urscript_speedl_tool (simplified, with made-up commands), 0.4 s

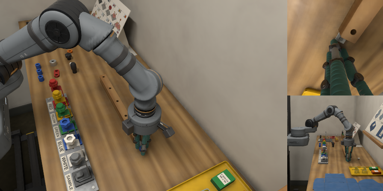R 22 652 418, 0 100 0, -14 0 99, 21. Base. Camera 672, 3 69 73, 100 -4 0

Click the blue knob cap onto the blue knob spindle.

speedl(in_tool([0.000, 0.000, -0.026, 0.00, 0.00, 0.00]), a=5)
rq_move(255)
set_base([0.000, 0.000, 0.000])
